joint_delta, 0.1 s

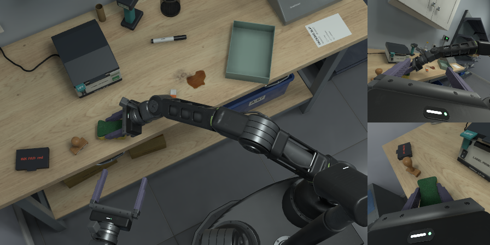R joints -50 68 -25 67 59 28 110, 607 315 38, 32 64 -70, 89 -45 0, 50. L joints -28 -48 -74 128 31 60 72, 367 351 227, 74 -67 -7, -66 -74 9, 110. Torso joints 555. Camera -39 369 1577, 33 -17 -93, -48 -88 0

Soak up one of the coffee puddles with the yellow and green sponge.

R500516509498511471500499
